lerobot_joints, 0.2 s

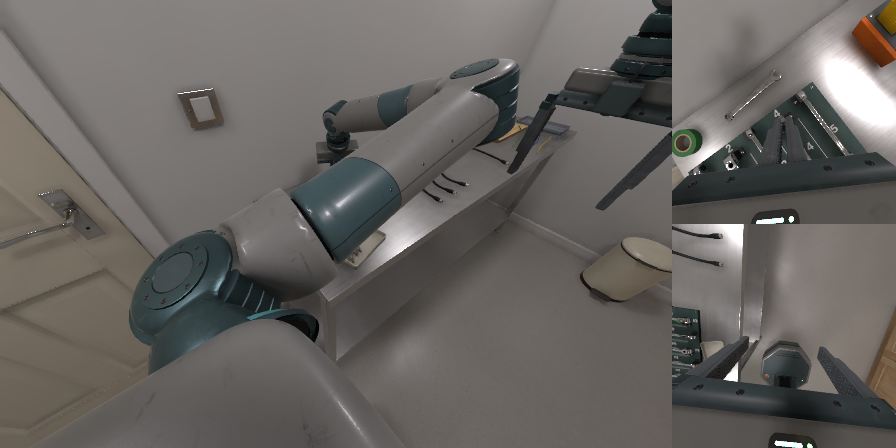R joints 118 -5 -97 58 -61 97 -117, 629 112 294, 0 0 -100, 0 -100 0, 128. L joints 107 -4 106 106 92 56 138, 523 641 70, 16 30 -94, 88 -47 0, 8. Torso joints 647. Camera 106 69 517, 43 59 -69, 81 -59 0
{"right_j1.pos": 118.3, "right_j2.pos": -4.6, "right_j3.pos": -97.3, "right_j4.pos": 58.4, "right_j5.pos": -61.2, "right_j6.pos": 96.8, "right_j7.pos": -117.0, "right_grip.pos": 100, "left_j1.pos": 106.7, "left_j2.pos": -4.2, "left_j3.pos": 106.4, "left_j4.pos": 106.0, "left_j5.pos": 91.6, "left_j6.pos": 55.8, "left_j7.pos": 138.3, "left_grip.pos": 6, "t1.pos": 647.0}

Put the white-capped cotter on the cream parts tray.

{"right_j1.pos": 118.3, "right_j2.pos": -4.6, "right_j3.pos": -97.3, "right_j4.pos": 58.5, "right_j5.pos": -61.2, "right_j6.pos": 96.8, "right_j7.pos": -116.9, "right_grip.pos": 100, "left_j1.pos": 108.6, "left_j2.pos": -4.9, "left_j3.pos": 104.4, "left_j4.pos": 105.9, "left_j5.pos": 88.6, "left_j6.pos": 57.4, "left_j7.pos": 139.8, "left_grip.pos": 0, "t1.pos": 647.0}
